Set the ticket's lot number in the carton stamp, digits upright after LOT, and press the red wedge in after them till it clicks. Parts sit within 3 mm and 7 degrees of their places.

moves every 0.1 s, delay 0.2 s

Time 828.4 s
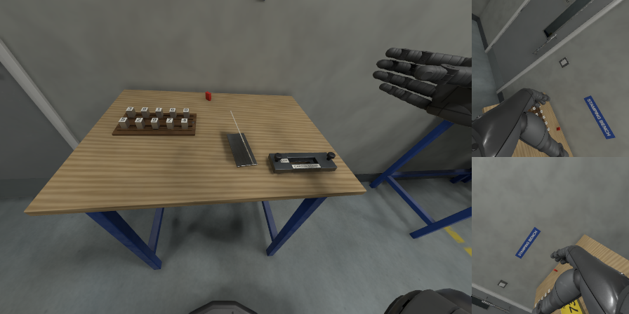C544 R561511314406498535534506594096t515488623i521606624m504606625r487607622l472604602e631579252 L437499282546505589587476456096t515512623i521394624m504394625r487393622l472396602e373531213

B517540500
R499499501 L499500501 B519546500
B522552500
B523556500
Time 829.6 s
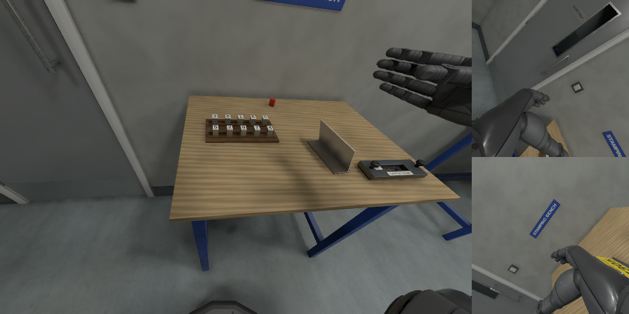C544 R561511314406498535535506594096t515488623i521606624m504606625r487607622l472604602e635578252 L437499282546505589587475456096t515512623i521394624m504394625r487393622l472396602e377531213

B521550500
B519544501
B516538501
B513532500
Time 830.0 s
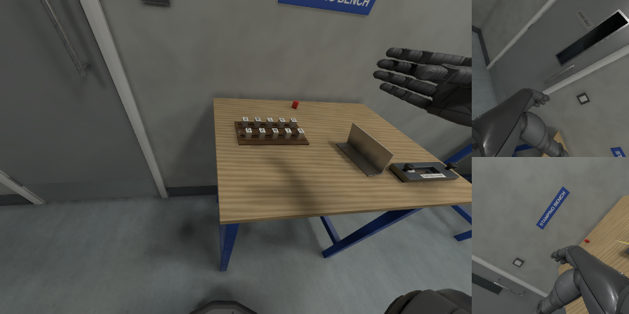C544 R561510314406498535535505594096t515488623i521606624m504606625r487607622l472604602e635578252 L437499282546505589586475456096t515512623i521394624m504394625r487393622l472396602e377531213

L502499499 B510524499
B507516500
B504508500
B503504496
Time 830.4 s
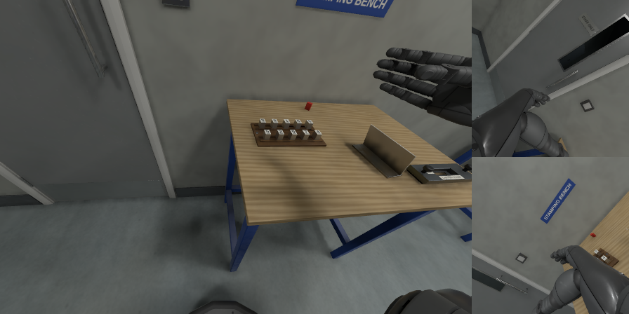C544 R561510314406498535535505594096t515488623i521606624m504606625r487607622l472604602e633578252 L437499282546505589586475456096t515512623i521394624m504394625r487393622l472396602e375531213

B507507486
B513515472
B520523459
B526530449
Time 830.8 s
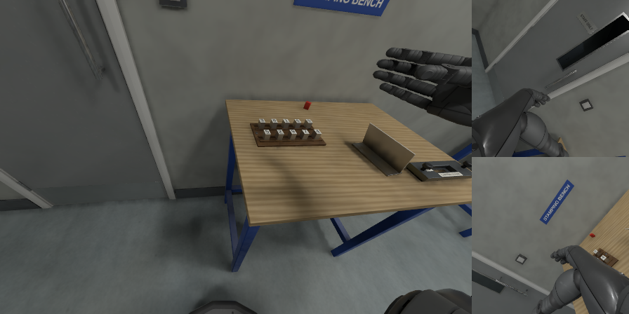C544 R561511314406497535534506594096t515488623i521606624m504606625r487607622l472604602e630579253 L437499282546505589587476456096t515512623i521394624m504394625r487393622l472396602e373531211

B532535439
B535538431
B537539428
B539540425
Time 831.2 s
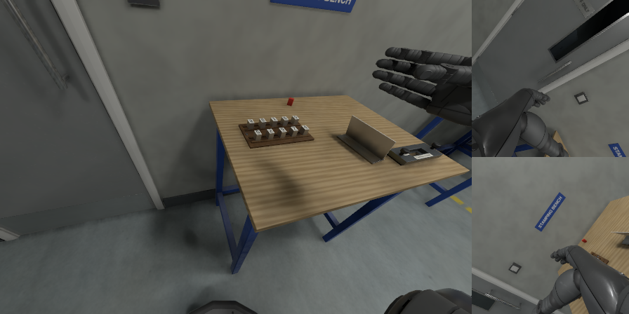C544 R561510314406498535535505594096t515488623i521606624m504606625r487607622l472604602e633578255 L437499282546505589587475456096t515512623i521394624m504394625r487393622l472396602e376531209

B539540426
B537539428
B534536434
B530533440
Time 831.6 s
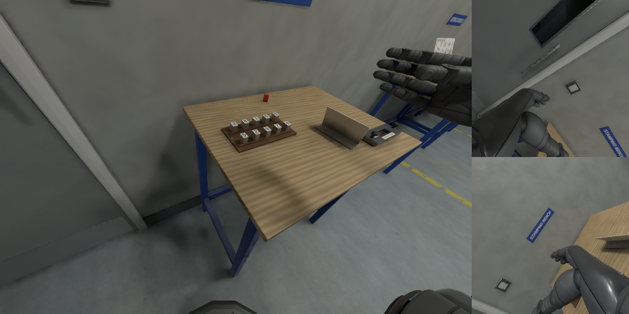C544 R561510314406498535535505594096t515488623i521606624m504606625r487607622l472604602e633579254 L437499282546505589587475456096t515512623i521394624m504394625r487393622l472396602e376531209

B525528449
B520522461
B514515473
B507507486
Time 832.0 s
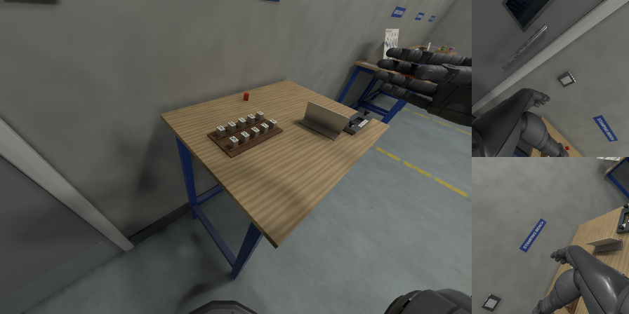C544 R561510314406498535535505594096t515488623i521606624m504606625r487607622l472604602e633578253 L437499282546505589586475456096t515512623i521394624m504394625r487393622l472396602e376531210

hold
hold
hold
hold
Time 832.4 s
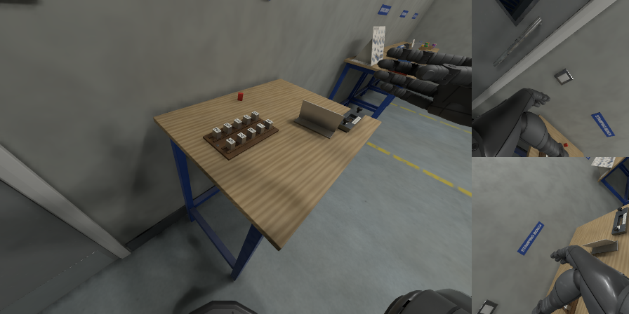C544 R561510314406498535535506594096t515488623i521606624m504606625r487607622l472604602e631579252 L437499282546505589586475456096t515512623i521394624m504394625r487393622l472396602e374531213

hold
hold
hold
hold
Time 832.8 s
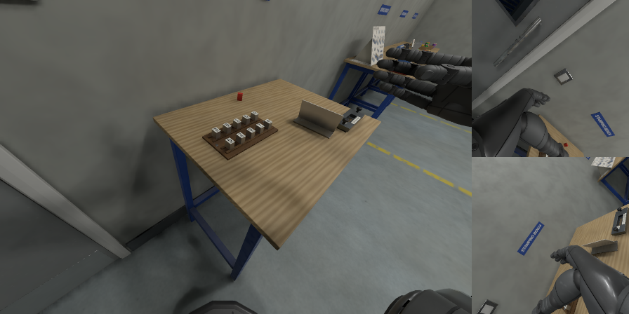C544 R561511314406498535535506594096t515488623i521606624m504606625r487607622l472604602e631578252 L437499282546505589587475456096t515512623i521394624m504394625r487393622l472396602e374531213

Rm500498500
Ri498500500m500481499r500489501l500498501
Ri496500500m500456485r500458494l502476507
Ri495500500m502444462r502436467l506446496
Rm502458456r503448447l507438468
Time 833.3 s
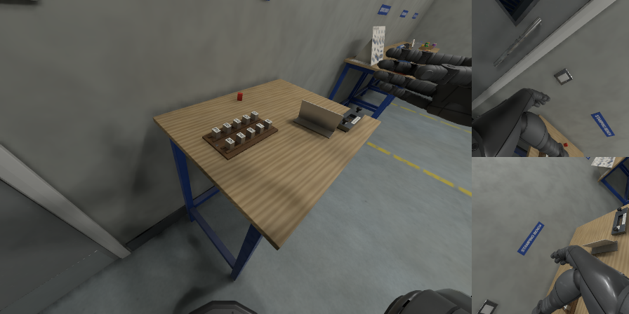C544 R561511314406498535535506594096t515488623i520606624m504595625r487600622l472603603e631578252 L437499282546505589587475456096t515512623i521394624m504394625r487393622l472396602e374531213

Ri498500500m502481468r502475456l504461454
Rl502488462
Rm500499493
Ri500499500m500500495r500501495l501501494
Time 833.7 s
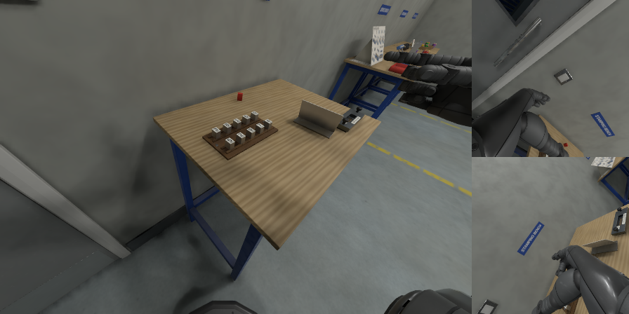C544 R561511314406498535535506594072t515488623i516604624m506544580r490539572l478538570e631578252 L437499282546505589587475456096t515512623i521394624m504394625r487393622l472396602e374531213

R499494499t500506501i499494501
R499486499t500511501i499489501l500500499
R499477500t500512501i500485501
R499470500t500513500i500486500
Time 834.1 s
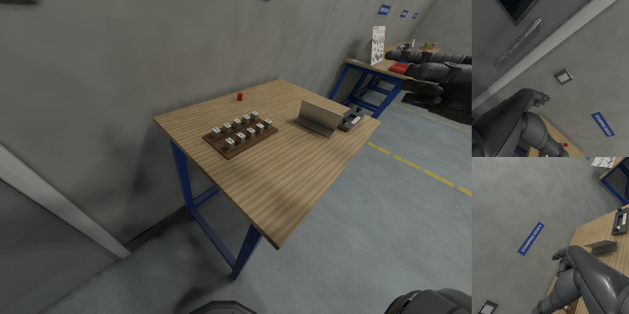C544 R561509314406498535535506594067t515491624i515601625m506544574r490540567l479539560e631578252 L437499282546505589587475456096t515512623i521394624m504394625r487393622l472396602e373531213

R500466499t500513500i500487500
R499465499t500511500i500495500
R499468499i500496500
R499471500t500505500i500494500r500500499
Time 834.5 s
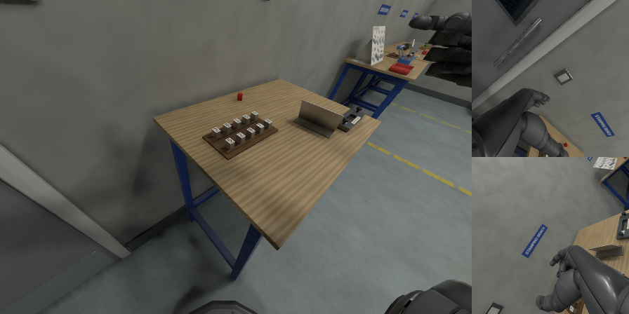C544 R561498314406498535534506594042t515507624i515583625m506544574r490540567l479539560e633569260 L437499282546505589587475456096t515512623i521394624m504394625r487393622l472396602e373531213

R500480499t500515499i501483499m500500497r500500497l500500498
R499490499t500502500i500497500m501500500r500500499l501500500
Rt500497500i500505500m500500501r500500501
Rl500500501
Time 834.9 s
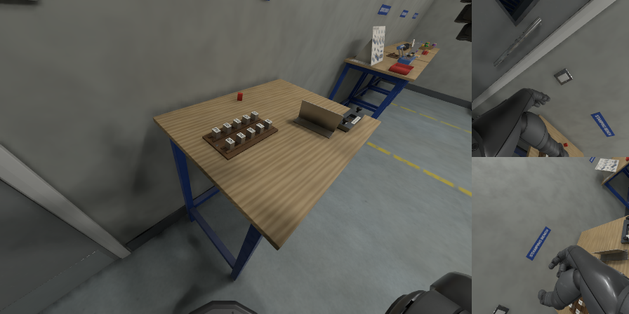C544 R561488314406498535534506594025t515518624i516573625m506544573r490540565l478539559e632559266 L437499282546505589587475456096t515512623i521394624m504394625r487393622l472396602e374531213

Rr500500501
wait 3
R499498499
hold
hold
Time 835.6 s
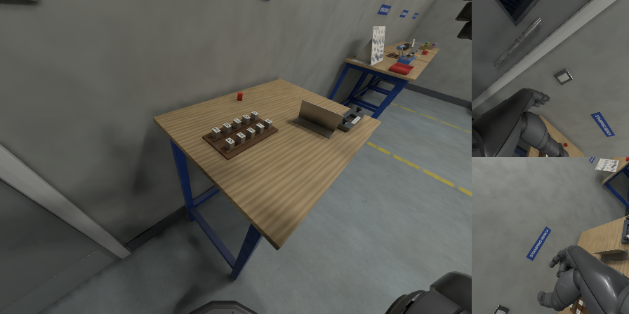C544 R561488314406498535535506594035t515512624i515581625m506544574r490540566l478539560e632558266 L437499282546505589587475456096t515512623i521394624m504394625r487393622l472396602e373531213

hold
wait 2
R499499499500499501500
R497499499499498502500
R496499499498497503500
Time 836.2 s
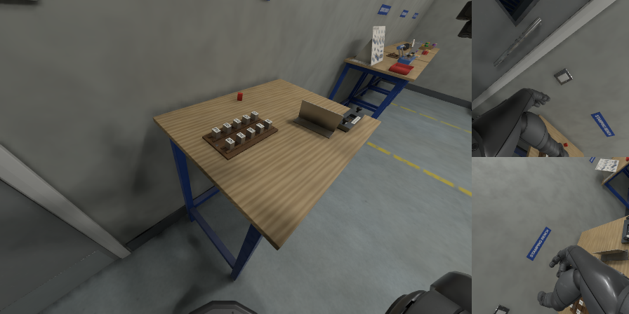C544 R561488314406498535534506594035t515512624i515581625m506544574r490540566l478539560e632558267 L437499282546505589587475456096t515512623i521394624m504394625r487393622l472396602e373531213

R495499499498496504500
R494499499498494505500
R493499498497493507500
R492498498497492508500e499506501
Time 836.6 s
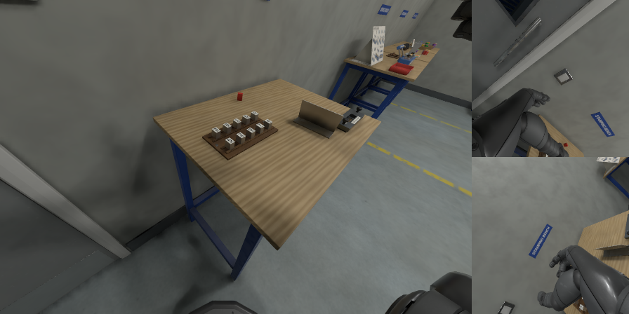C544 R560488314405494530530509595035t515512624i515581625m506544574r490540566l478539560e632559266 L437499282546505589587475456096t515512623i521394624m504394625r487393622l472396602e374531213

R491497498496491509500e498507505
R491496497495490510500e498505504
R491496497494489512500e498507503
R491495497494488513500e498508503
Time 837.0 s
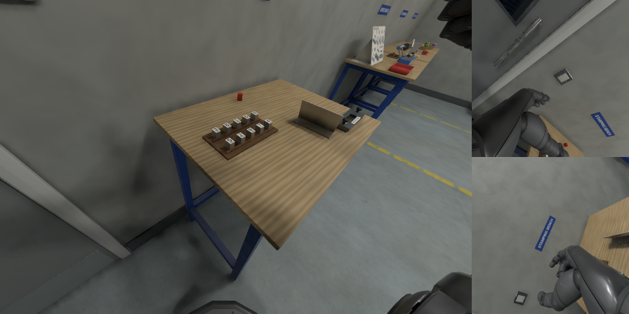C544 R556487313403484520517517597035t515512624i515581625m506544574r490540566l478539560e632560267 L437499282546505589587475456096t515512623i521394624m504394625r487393622l472396602e374531213

R491494497493487514500e497507505
R492493498492486515500e497507505
R492492498491486517500e497509505
R493491497490485518500e496510506
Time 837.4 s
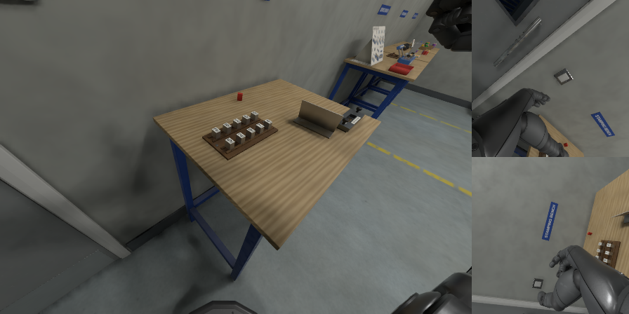C544 R553484311406468505496527596035t515512624i515581625m506544574r490540566l478539560e631563268 L437499282546505589587475456096t515512623i521394624m504394625r487393622l472396602e373531213

R494490498489483519500e495510508
R495489499489482520500e495510508
R496489502487482521500e494510509
R498488504486482521500e493509511
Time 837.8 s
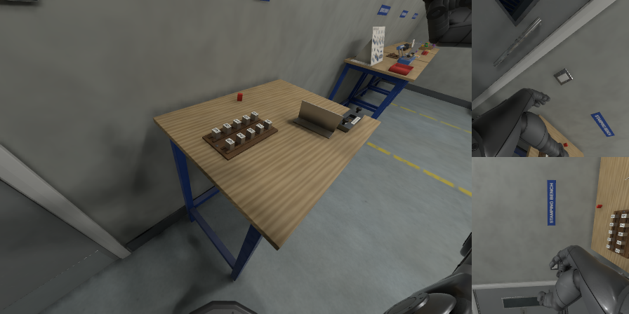C544 R551480310417445492468536588035t515512624i515581625m506544574r490540566l478539560e629567271 L437499282546505589587475456096t515512623i521394624m504394625r487393622l472396602e373531213

R499487505485481522500e492508512
R499488508483480523500e492507512
R500488511482480523500e491506513
R500489514481479523500e490507515
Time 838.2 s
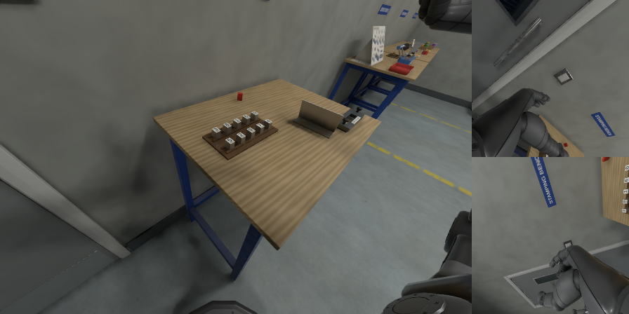C544 R551474312441420487436537567035t515512624i515581625m506544574r490540566l478539560e627570275 L437499282546505589587475456096t515512623i521394624m504394625r487393622l472396602e374531213

R499490517480479522500e489506517
R496492521478478522500e488504518
R494494525477479521500e488502518
R491497528476479520500
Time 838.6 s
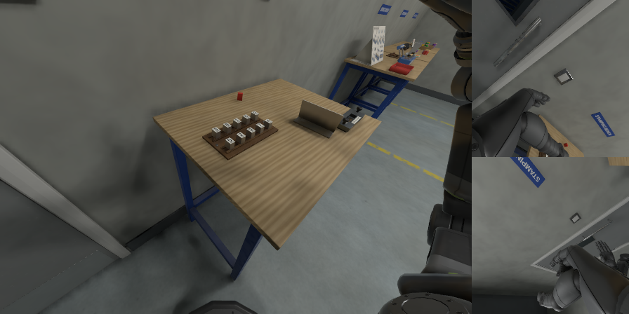C544 R553470319471404499410526536035t515512624i515581625m506544574r490540566l478539560e623572281 L437499282546505589587475456096t515512623i521394624m504394625r487393622l472396602e374531213

R488501531475479519500
R483504533473480518500
R479507534472480517500
R474511534472481515500
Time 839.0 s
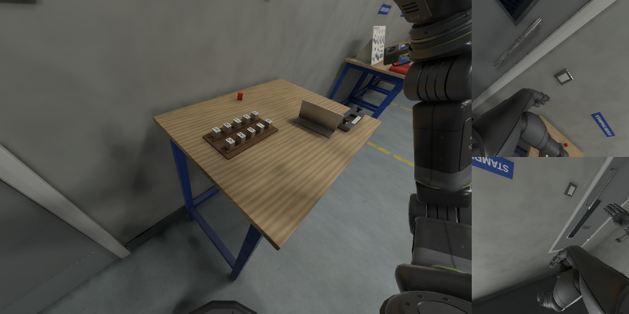C544 R550469332495404527400505501035t515512624i515581625m506544574r490540566l478539560e618573288 L437499282546505589587475456096t515512623i521394624m504394625r487393622l472396602e374531213

R470515534471482514500
R465519533470484512500
R462523532470485510500
R460527529470487507500
